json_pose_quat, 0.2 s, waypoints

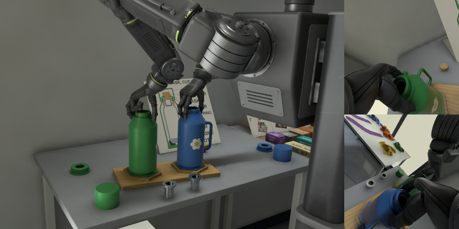R 414 -30 209, 1 -2 -100, -4 100 -2, 64, tips 12 2 105, 21 79 105, 5 80 105, -8 34 53, -18 33 48. L 465 133 210, -1 0 -100, -91 -41 1, 63, tips 13 -2 105, 19 -78 105, 5 -78 105, -8 -34 54, -17 -33 49. Base. Camera -402 738 501, 74 -62 -26, -63 -77 3
{"right": {"position": [0.414, -0.030, 0.209], "rotation": [0.003, -0.021, 1.000, -0.010], "gripper": 0.064, "thumb": [0.012, 0.002, 0.105], "index": [0.021, 0.079, 0.105], "middle": [0.005, 0.080, 0.105], "ring": [-0.008, 0.034, 0.053], "little": [-0.018, 0.033, 0.048]}, "left": {"position": [0.465, 0.133, 0.210], "rotation": [0.001, 0.838, -0.545, -0.004], "gripper": 0.063, "thumb": [0.013, -0.002, 0.105], "index": [0.019, -0.078, 0.105], "middle": [0.005, -0.078, 0.105], "ring": [-0.008, -0.034, 0.054], "little": [-0.017, -0.033, 0.049]}, "base": [0.000, 0.000, 0.000]}

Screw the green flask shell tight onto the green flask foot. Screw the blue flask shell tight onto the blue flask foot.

{"right": {"position": [0.413, -0.027, 0.205], "rotation": [-0.001, 0.448, 0.894, -0.003], "gripper": 0.049, "thumb": [0.014, 0.007, 0.105], "index": [0.020, 0.075, 0.106], "middle": [0.005, 0.077, 0.105], "ring": [-0.008, 0.034, 0.054], "little": [-0.017, 0.033, 0.049]}, "left": {"position": [0.466, 0.134, 0.207], "rotation": [0.000, 0.484, -0.875, -0.002], "gripper": 0.049, "thumb": [0.012, -0.009, 0.105], "index": [0.020, -0.073, 0.105], "middle": [0.005, -0.074, 0.105]}}
